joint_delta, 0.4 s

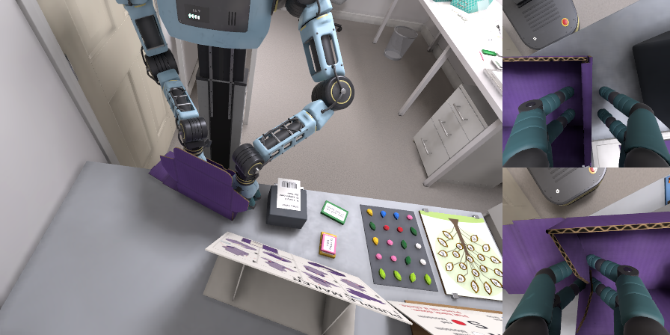R joints -3 -8 -31 90 -15 -87 -33, 367 -36 799, 13 -6 -99, 43 90 0, 0, tips 18 -6 129, 19 6 129, -19 8 128, -19 -5 129. L joints 42 32 -74 85 51 -75 -62, 436 144 812, 0 0 -100, 41 91 0, 33, tips 19 25 131, 19 -24 131, -19 -24 131, -19 25 131. Torso joints 817. Base. Camera 860 129 1582, -59 4 -81, -8 99 10

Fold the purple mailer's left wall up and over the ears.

R499500497487496514507500t501520489i500470479m500473483r500529481 L526534523583526435522501t500500500i500499500m500499500r500500500 B500500500
